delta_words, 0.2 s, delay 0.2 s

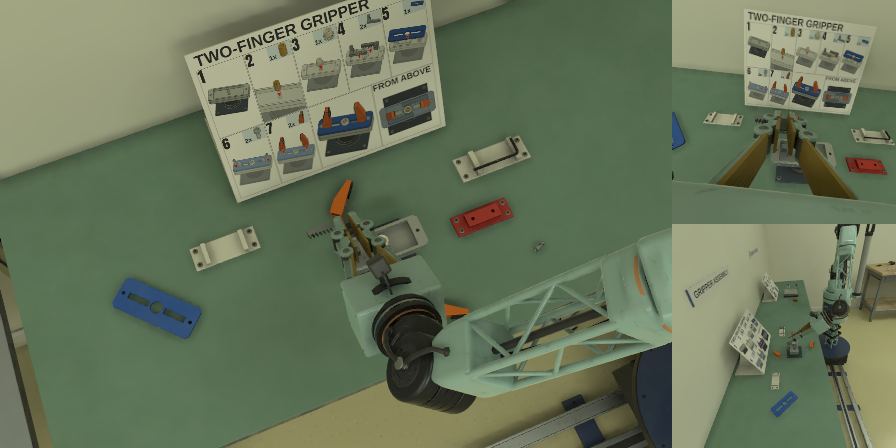R 13 1078 424, -29 57 77, 94 2 34, 11. Base. Camera 1244, -1 93 37, 100 1 0

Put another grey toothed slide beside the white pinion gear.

R right 78 down 7 away 17 ccw 2 tipright 1 close 11
